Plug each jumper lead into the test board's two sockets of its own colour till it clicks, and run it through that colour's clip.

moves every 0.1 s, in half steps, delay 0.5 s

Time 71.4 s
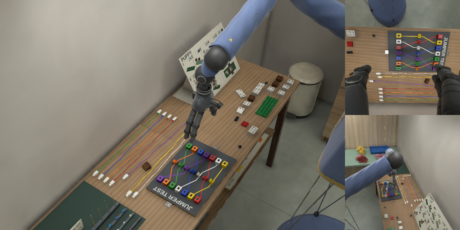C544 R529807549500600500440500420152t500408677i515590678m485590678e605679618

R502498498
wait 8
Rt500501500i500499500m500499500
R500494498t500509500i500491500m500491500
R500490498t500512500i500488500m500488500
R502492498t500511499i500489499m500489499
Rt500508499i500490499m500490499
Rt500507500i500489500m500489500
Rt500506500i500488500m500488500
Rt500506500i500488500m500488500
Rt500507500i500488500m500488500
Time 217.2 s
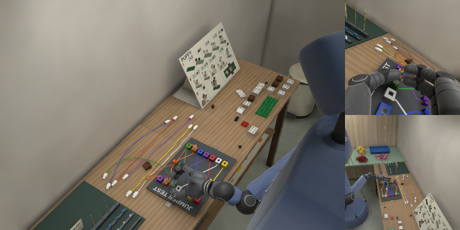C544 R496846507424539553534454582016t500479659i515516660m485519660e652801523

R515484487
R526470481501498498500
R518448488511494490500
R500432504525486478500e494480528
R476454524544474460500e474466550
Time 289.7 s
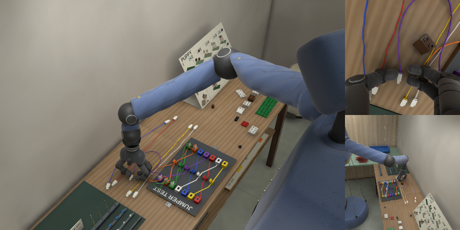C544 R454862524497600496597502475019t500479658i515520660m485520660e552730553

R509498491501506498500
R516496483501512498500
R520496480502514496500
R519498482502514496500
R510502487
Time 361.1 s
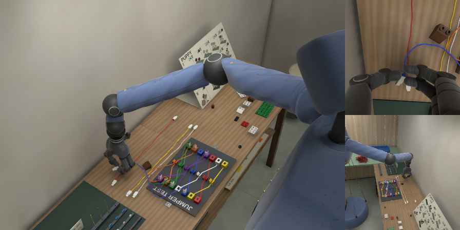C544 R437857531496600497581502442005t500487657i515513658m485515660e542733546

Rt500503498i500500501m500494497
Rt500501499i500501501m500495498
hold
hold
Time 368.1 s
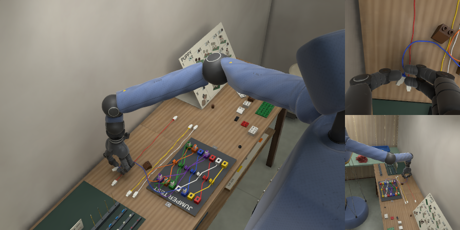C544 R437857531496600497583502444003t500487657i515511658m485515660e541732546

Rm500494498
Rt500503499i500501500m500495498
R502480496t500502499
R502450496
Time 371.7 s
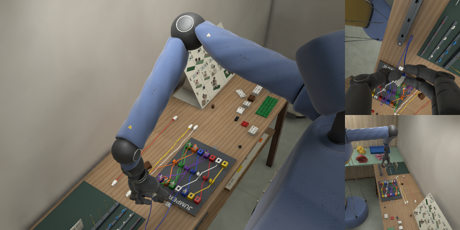C544 R482830472522597514405518526004t500487659i515512659m485515661e516682529

R565534590503498503500t500502499e592536574
R562536582
R551548567504500502500m500496498
R534558546i500501500e568590539
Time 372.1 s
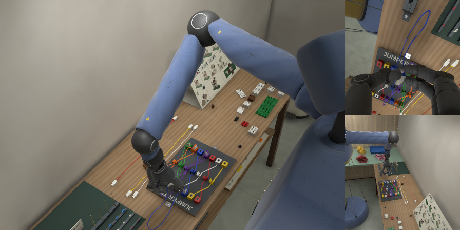C544 R497839493519597516405514528003t500487659i515511659m485515661e531685544

R526552536e567586536
R531540540m500497499e571568533
R526508544t500501499e566534529
R530486546t500502499m500496498e565502531
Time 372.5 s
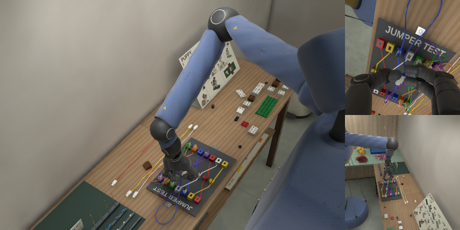C544 R510848511517597517405512527004t500487659i515511660m485515661e548692557

R527476553e558480528
R531484558i500499500e557482525
R530492555e552488521
R528498550e550490520
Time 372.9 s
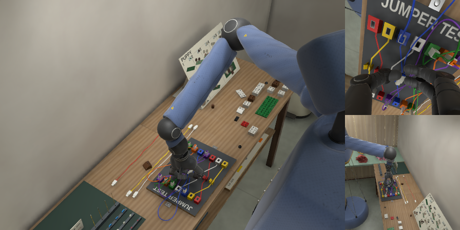C544 R516856520518597518405512528004t500487659i515512660m485515661e563707564

R519500532
R508498512
hold
hold
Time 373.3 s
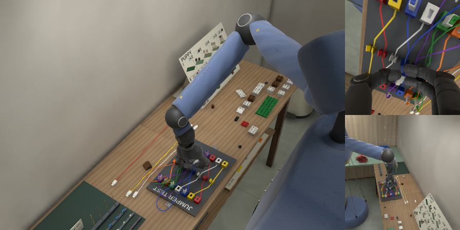C544 R523853533517597518405512527004t500487659i515512660m485515661e574703569

Rt500502499i500501500
hold
R499506502503498497500
R493516506507496494500
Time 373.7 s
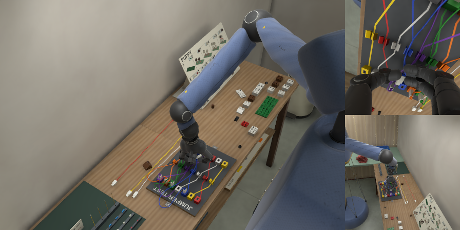C544 R525853537517597518405512527004t500487659i515511660m485515661e578702571

R492522503507498494500i500499500
R496522498t500503499
R501518498502500501500
R502514496
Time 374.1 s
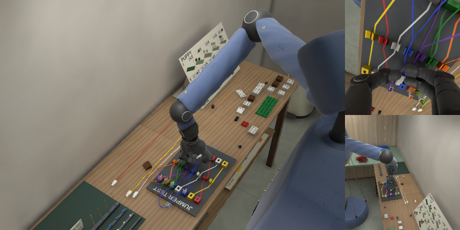C544 R525854538518597519404512527004t500487659i515512660m485515661e577702570

R505510493502506501500t500502499
R507504490500510500500i500501500
R507500488500512500500t500501499e500502500
R509498489501512498500i500501500m500497498e496502498
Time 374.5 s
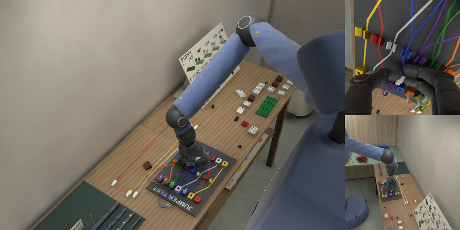C544 R524859539520595522405514527004t500487659i515511659m485515661e573706568

R513498486501514498500
R517498486500516500500t500502499m500496498
R516498489500512500500t500503498i500499500m500495498
hold
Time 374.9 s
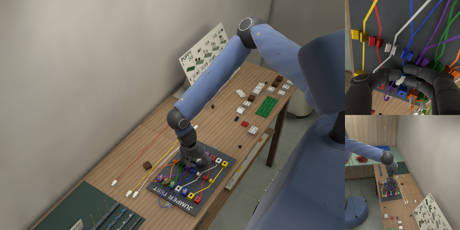C544 R525860538520596521406513533004t500487659i515512659m485515661e573707569

hold
hold
hold
hold
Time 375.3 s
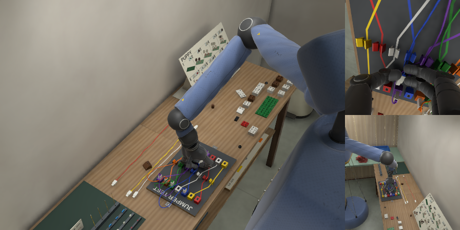C544 R528860536523596519410513542004t500487659i515512659m485515661e575708569

hold
hold
R495494507496494505500
R487492514494486508500e549504517
R485492524495482507500e551520514
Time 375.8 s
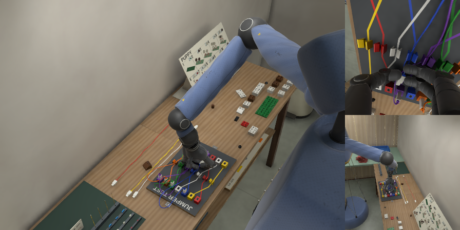C544 R528860536523596519410513542004t500487658i515511659m485515661e575709569

R486496527498482504500t500503499
R482492525499482502500m500496498
R485490520500484500500
R491490511
R498494504502498501500t500502499i500501500
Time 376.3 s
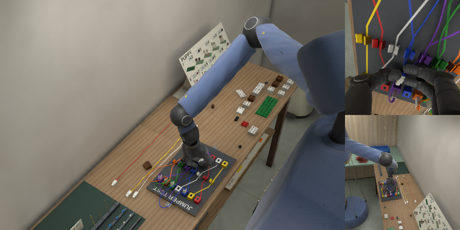C544 R526860539518597517407511534004t500487658i515511659m485515661e582710571

hold
hold
R500488500497510516500
R498480504495522535500
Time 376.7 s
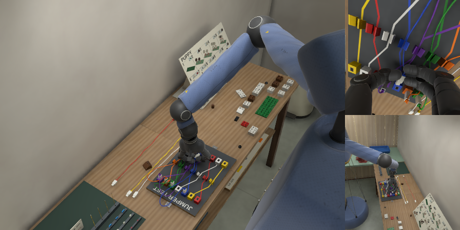C544 R523859544516597518404511524003t500487659i515511659m485515661e583708572

R502476510501534548500
R504474511504544554500e656514518
R504478511505548557500i500499500e655520510
R501480512505550559500e654532498
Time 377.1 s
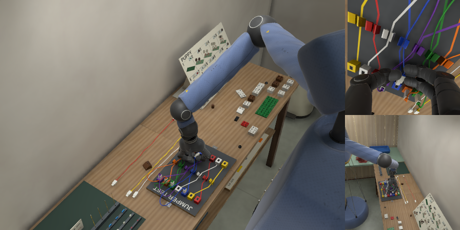C544 R523858544512598518404507527004t500487659i515512659m485515661e588708573

R501482512504546556500e646536491
R502484510501542553500
R503484508500536550500
R506486507499532548500i500501500
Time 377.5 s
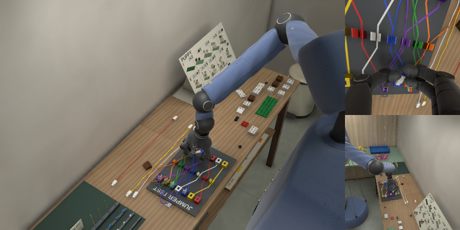C544 R523853547481596521420473553004t500487659i515512659m485515661e617710577

R506488507498530543500
R505490504503528538500
R505492502507526534500e524544485
R508494501509526530500e506552485
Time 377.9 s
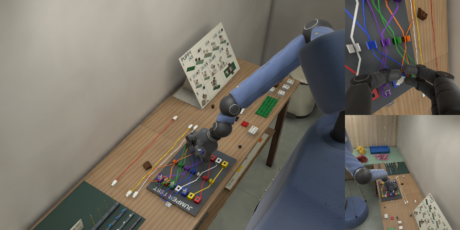C544 R522850550456584532455449573003t500487659i515511659m485515661e643718574

R506496501509524528500i500499500e504568480
R509496500509524528500e503584473
R509496500509524528500e501594468
R509498500511522529500e495602463
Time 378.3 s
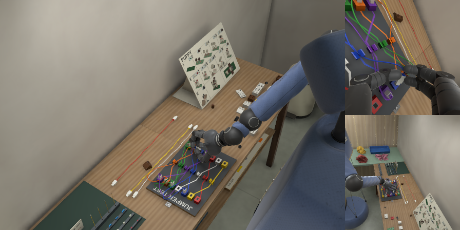C544 R523848551443570543486440579004t500487659i515512659m485515661e654726571

R509498500513520530500e487598461
R509496500512520532500i500501500e475590463
R507496499509518528500
R505498498508514521500
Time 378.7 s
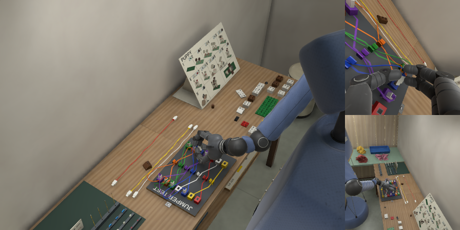C544 R524847552440557556512436576004t500487659i515511659m485515661e654742566

R503498497509512519500
R503498497506510520500e492550473
R503496497506510520500i500499500e518558460
R505498498506510520500e539566445
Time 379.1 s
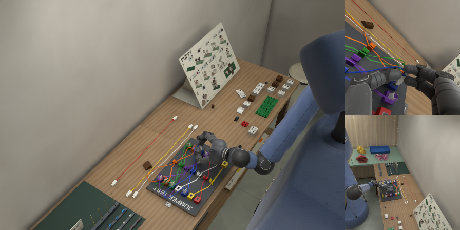C544 R526846554438541567534437570004t500487659i515512659m485515661e651759559

R505498498506510520500e545568437
R505498498507508523500e542564435
R505498498507508523500e536562437
R505500498508508526500i500501500e533564431
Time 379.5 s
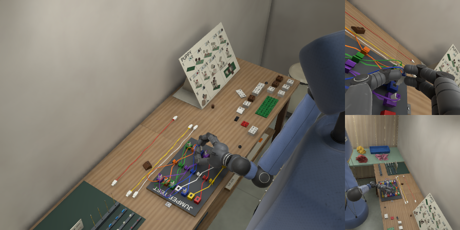C544 R526846554439529573548440564004t500487659i515512659m485515661e650770553

R505506498510508526500e529570421
R508510497510508522500e522560426
R506506496505504513500e512532459
hold
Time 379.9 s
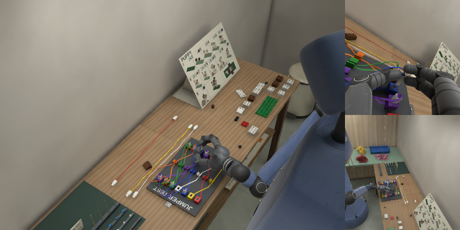C544 R527846554440517578561446558004t500487659i515511659m485515661e659784539

R498496499502500501500i500499500
hold
hold
hold
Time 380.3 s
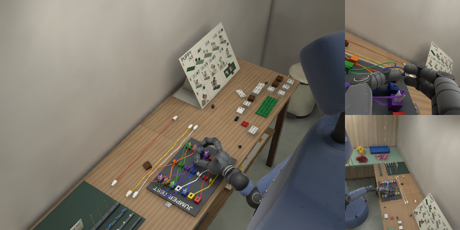C544 R529847555443504582572453552004t500487659i515512659m485515661e663795525

hold
R500498496i500501500
hold
R499496497
hold
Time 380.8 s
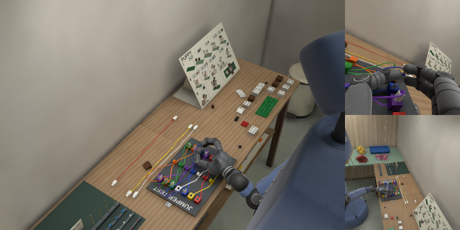C544 R529847555443503582572453552004t500487659i515511659m485515661e663795525

hold
R499504497i500499500
R499508497e505512485
R499506497499502502500
hold
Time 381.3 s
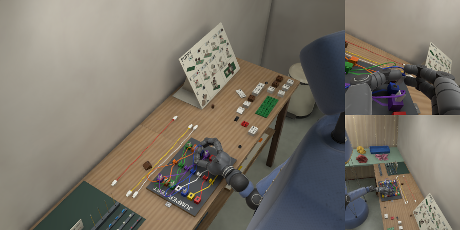C544 R529847555443503582572453552004t500487659i515512659m485515661e663795525

hold
Ri500501500
hold
hold
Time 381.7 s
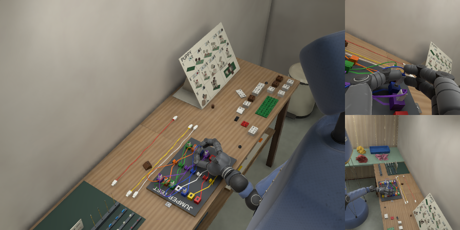C544 R528849555443503582572454551004t500487659i515511659m485515661e664797523

hold
R501498498e507500494
R500500500i500499500e512504488
R500502500e513506486
R500502500e513506486
R501502498e513506486
R498502499e511506485
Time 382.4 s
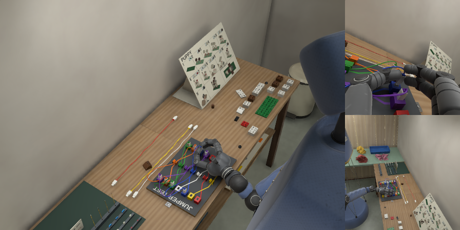C544 R529849555444503582573454551004t500487659i515512659m485515661e664798522

R499502497i500501500e511508485
R501502498e512508483
R501502498e512508483
R500504496e512506483
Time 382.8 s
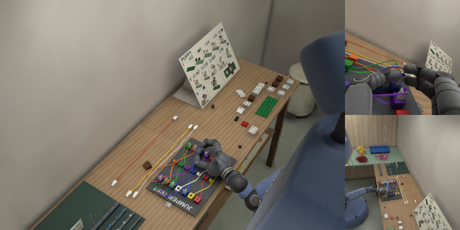C544 R529850555444503583573454551004t500487659i515511659m485515661e666799519

Re509504491
Ri500499500
hold
hold
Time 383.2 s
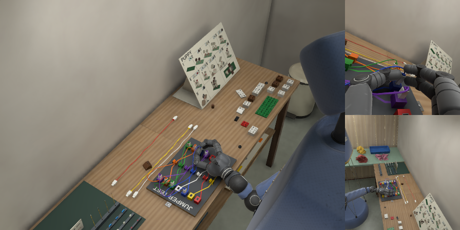C544 R528850556444503583573454551004t500487659i515512659m485515661e668801515

Rt500503498m500495498e505500493
R500498496e510504487
Re512508483
R498498495e510508483
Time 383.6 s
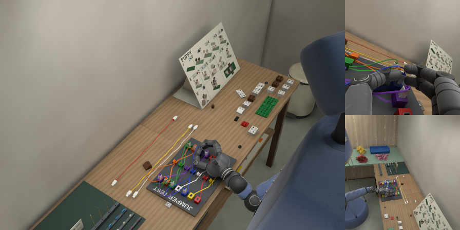C544 R528851555444503583573454551004t500487659i515512659m485515661e669802514

R498500495e510506483
Re511506481
R500502496e511508481
R502506496e511508481
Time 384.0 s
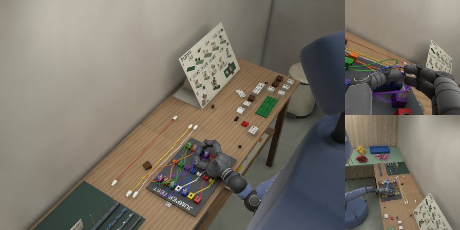C544 R528851555444503583572454551003t500487659i515511659m485515661e671803511

R502508496e511508481
R501508498e509508480
Re506504487
R500504496
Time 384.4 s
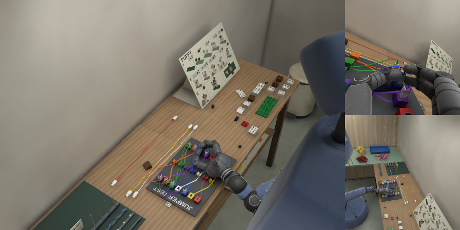C544 R528851555444503583573454551003t500487659i515511659m485515661e672805507

hold
hold
R502500496
R502498496
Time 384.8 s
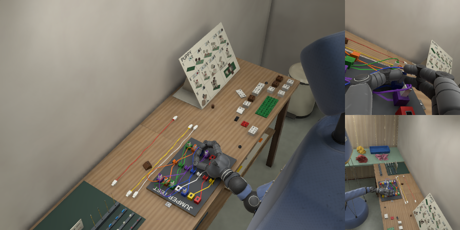C544 R528852555444503583573454551003t500487659i515511659m485515661e673807503

Rt500501498i500501500m500496498
Rt500498499i500503500m500498499
Rt500496500i500504501m500500499
Ri500504501
Rt500497500
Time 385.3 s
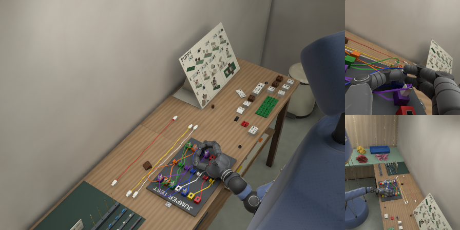C544 R528852555444503583573454551003t500487659i515511659m485515661e674807503

Rt500494500i500504500m500503500
R500496496t500494500i500503500
R501494494t500493500i500503500m500504500
R501492492503500499500t500495500m500502500
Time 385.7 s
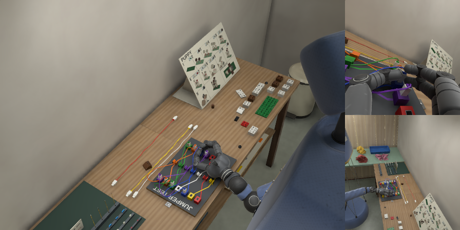C544 R529852555444503583573454551007t500485659i515514660m485515660e674807503

R503488493t500495500i500502500m500502500
R504482491i500502500
R504480491t500501500
R503486493
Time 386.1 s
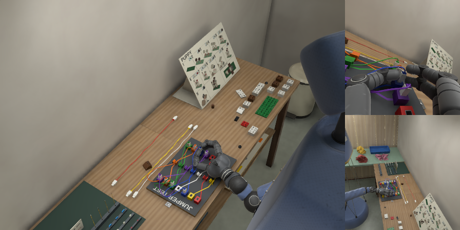C544 R529852555444504582573454552014t500481658i515517660m485517660e674807503

Rt500503500
hold
hold
R501494498492492492500
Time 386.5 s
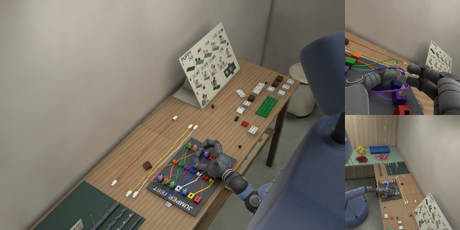C544 R529849554444503583572454551022t500475658i515520660m485520660e675806503

R503492499486484483500
R506490501484478477500
R507492499480474476500
R504490502480470476500e555388594
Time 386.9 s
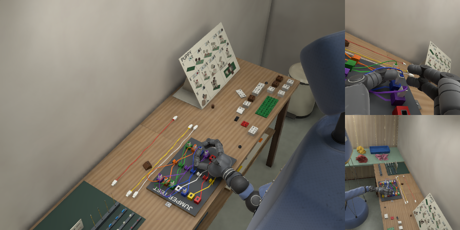C544 R530848553444503583572454551019t500478658i515520660m485520660e676806503

R500488504481468479500e545380596
R500488504484472482500
R501490503486476487500
R503492499492484492500
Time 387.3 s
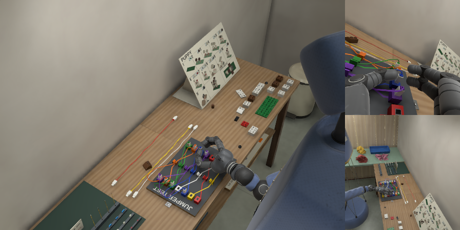C544 R530848553434521572557451566019t500478658i515520660m485520660e686792515

R503496499
hold
hold
hold
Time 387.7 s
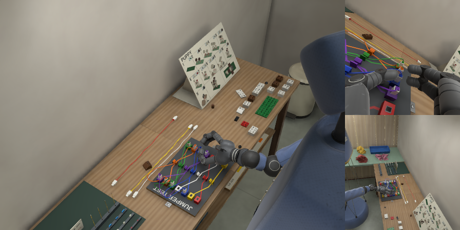C544 R530847554425537555537454581019t500478658i515520660m485520660e693772531

R496486498
R489478500
R485482504
R484490506
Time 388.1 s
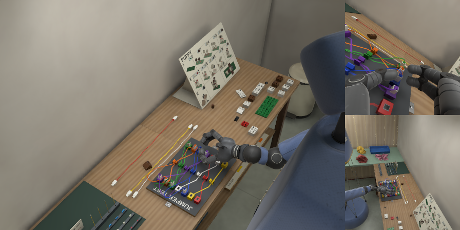C544 R530847554424539553534454582019t500478658i515520660m485520660e694769532

R489494504
R496496500
hold
Rt500504500i500496500m500496500
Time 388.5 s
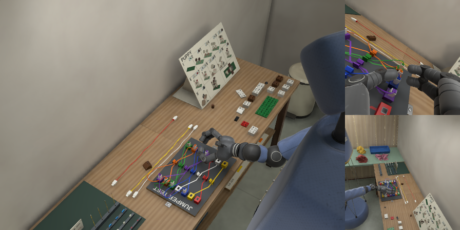C544 R528844554424539553533454582019t500478658i515520660m485520660e693769533

Ri500495500m500495500
Rt500504500i500495500m500495500
Rt500503500i500495500m500495500
Rt500503500i500495500m500495500
Rt500503500i500495500m500495500
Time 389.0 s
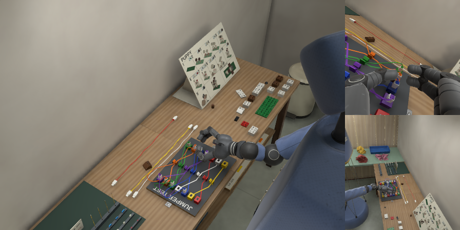C544 R527844555424539553533454582018t500479658i515520660m485519660e692769533

Rt500504500i500495500m500495500
Rt500504500i500495500m500495500
Rt500504500i500496500
Rt500504500
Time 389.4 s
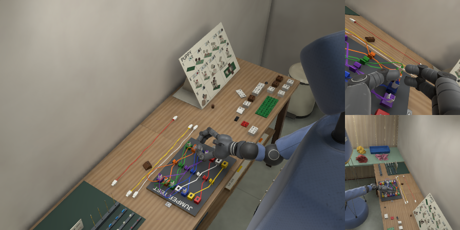C544 R527844555424539553533454582007t500484658i515513660m485513660e692769533

Rt500501499i500499499m500499499
Rt500506496i500494497m500494497
Rt500512491i500489493m500489493
Rt500517488i500485491m500486491
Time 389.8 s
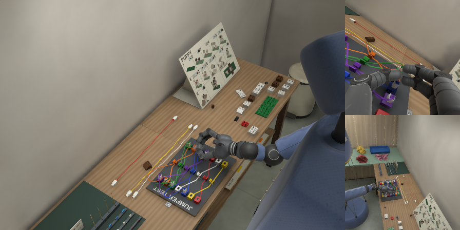C544 R527844555424539553533454582000t500488659i515508660m485507660e692769533

Rt500512492i500490494m500490494
Rt500506497i500495498m500495498
Rt500501500i500499500m500499500
Rt500499501i500502501m500501501
